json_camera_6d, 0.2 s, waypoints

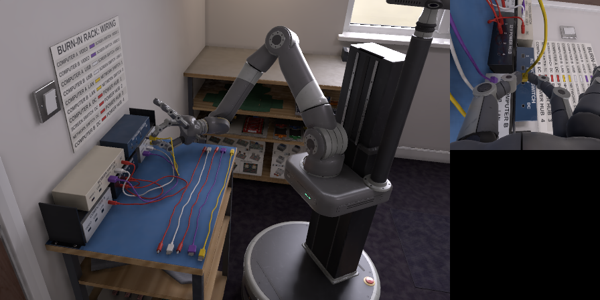R -247 -47 1311, -80 23 -55, 9 -87 -49, 7, tips 0 -16 175, 30 126 155, 0 14 177, -30 126 155. Base. Camera 756, 3 -85 -52
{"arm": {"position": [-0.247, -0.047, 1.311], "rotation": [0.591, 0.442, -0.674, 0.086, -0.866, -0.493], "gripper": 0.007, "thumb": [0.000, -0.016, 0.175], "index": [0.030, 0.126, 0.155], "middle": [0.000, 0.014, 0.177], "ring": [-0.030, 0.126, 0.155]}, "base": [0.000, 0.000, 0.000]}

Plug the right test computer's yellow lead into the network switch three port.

{"arm": {"position": [-0.255, -0.048, 1.311], "rotation": [0.585, 0.415, -0.696, 0.071, -0.882, -0.466], "gripper": 0.000, "thumb": [0.000, -0.002, 0.169], "index": [0.030, 0.126, 0.155], "middle": [0.000, -0.011, 0.165], "ring": [-0.030, 0.126, 0.156]}, "base": [0.000, 0.000, 0.000]}
